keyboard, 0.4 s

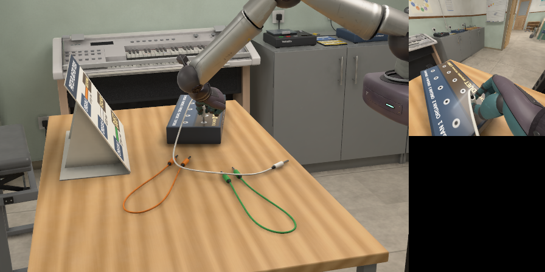R -15 515 1679, -30 77 56, 87 -2 49, 0, tips 15 37 124, 17 60 125, 7 45 62, -10 43 56, -22 42 51. Base. Camera 615, -1 34 94, 100 3 0

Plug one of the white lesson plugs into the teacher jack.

> d1 f4 s1 x1
